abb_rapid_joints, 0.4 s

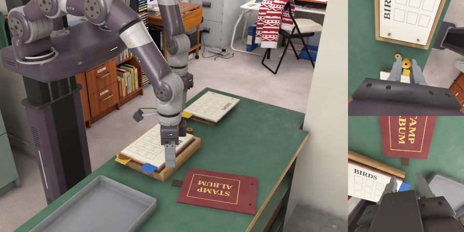R joints -3 57 20 65 0 37 -31, 554 -162 101, 1 1 -100, 56 -83 0, 53. L joints -16 32 38 90 0 20 106, 421 87 121, 0 0 -100, -100 0 0, 24. Torso joints 855. Base. Camera 1049 -892 747, -48 72 -50, 84 55 -1
T_ROB_R: MoveAbsJ [-3.0,56.6,20.4,64.9,0.4,37.4,-31.3], vmax, fine, tool0;
T_ROB_R: g_MoveTo 52.7;
T_ROB_L: MoveAbsJ [-15.7,31.7,37.6,90.3,0.5,19.9,105.5], vmax, fine, tool0;
T_ROB_L: g_MoveTo 24.1;
Set_torso [855.4];
Set_base [0.0,0.0,0.0];

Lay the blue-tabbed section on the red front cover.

T_ROB_R: MoveAbsJ [-1.8,51.3,23.4,70.7,0.8,34.0,-50.7], vmax, fine, tool0;
T_ROB_R: g_MoveTo 62.7;
T_ROB_L: MoveAbsJ [-15.8,31.6,37.6,90.4,0.4,19.9,105.6], vmax, fine, tool0;
T_ROB_L: g_MoveTo 0.2;
Set_base [0.1,-0.1,0.0];
